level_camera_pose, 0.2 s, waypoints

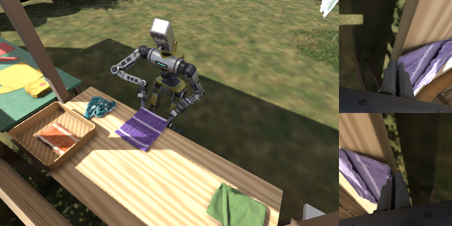R -173 1104 1017, -4 76 -65, 43 60 68, 3. L 50 1105 868, -59 75 -30, -42 -60 -68, 3. Base. Camera 1936, 4 75 66, 100 -6 0
R457776504496576435543560568003 L512776467441575470458440432003 B500500500

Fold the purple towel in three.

R457775506502583445547548574004 L513775469447582480454452426004
